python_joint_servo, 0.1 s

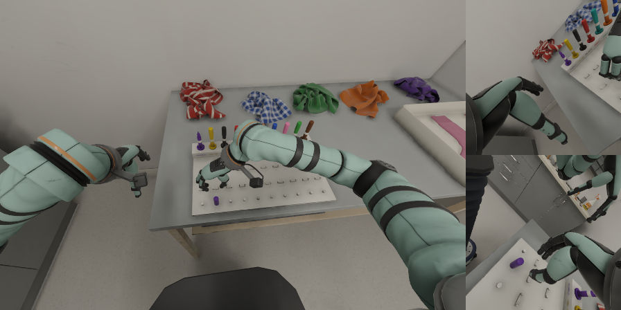R joints 58 37 -50 115 94 -82 12, 397 4 86, 2 1 -100, 5 100 1, 30, tips 12 18 104, 20 60 105, 5 60 106. L joints 48 49 -27 144 108 -153 133, 399 170 177, 0 0 -100, -100 0 0, 81, tips 13 10 103, 18 -89 104, 3 -90 105. Torso joints 223. Base. Camera 152 -10 540, 61 -9 -79, -13 -99 2
right.servo_j([1.005, 0.654, -0.881, 2.001, 1.644, -1.426, 0.204])
right.gripper.move(0.030)
right.move_thumb(0.012, 0.018, 0.104)
right.move_index(0.020, 0.060, 0.105)
right.move_middle(0.005, 0.060, 0.106)
left.servo_j([0.845, 0.853, -0.468, 2.513, 1.886, -2.669, 2.319])
left.gripper.move(0.081)
left.move_thumb(0.013, 0.010, 0.103)
left.move_index(0.018, -0.089, 0.104)
left.move_middle(0.003, -0.090, 0.105)
torso.move(0.223)
base.move(0.000, 0.000, 0.000)

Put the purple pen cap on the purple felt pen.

right.servo_j([0.949, 0.655, -0.897, 2.052, 1.592, -1.421, 0.223])
right.move_middle(0.005, 0.060, 0.105)
left.servo_j([0.843, 0.850, -0.468, 2.510, 1.883, -2.670, 2.315])
